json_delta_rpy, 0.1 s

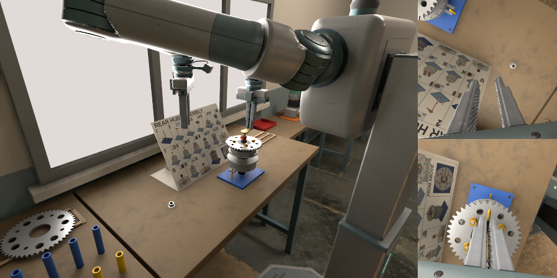R 403 6 224, 0 2 -100, -96 -28 -1, 4. L 439 316 297, 0 0 -100, -70 72 0, 27. Base. Camera -228 752 579, 71 -58 -40, -63 -78 1

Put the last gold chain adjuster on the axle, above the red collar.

{"right": {"position": {"x": 0.0, "y": -0.1, "z": -4.0}, "grip": 0.00}}
